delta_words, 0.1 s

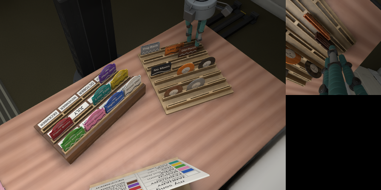R 199 676 688, 8 100 5, -35 -2 94, 26. Base. Camera 764, 0 84 54, 100 0 0

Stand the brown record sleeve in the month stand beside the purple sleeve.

R left 5 down 2 near 2 tipnear 2 tipleft 5 B500500500
